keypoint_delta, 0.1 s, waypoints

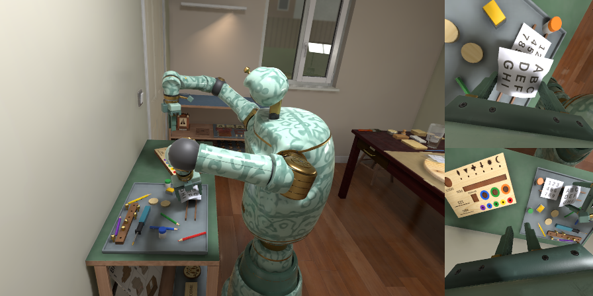R -207 439 1172, 0 100 1, 48 1 -88, 24. L -99 665 960, 11 95 29, 94 -20 29, 83. Base. Camera 735, 3 41 91, 100 -6 0

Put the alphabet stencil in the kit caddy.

R500500501500500498500500498 L491492509493470548516494532 B500500500
